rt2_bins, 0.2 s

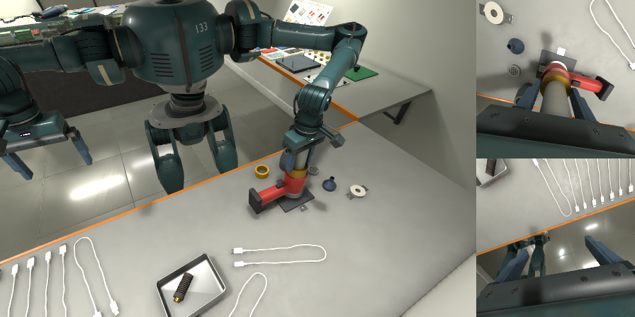R 332 -347 268, 0 0 -100, 0 -100 0, 110. L 431 233 151, 0 0 -100, 19 -98 0, 58. Base. Camera 824 -105 642, -67 26 -69, 36 93 -1

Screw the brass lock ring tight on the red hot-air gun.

0 128 128 128 128 128 128 0 128 128 128 128 128 109 149 128 128 128
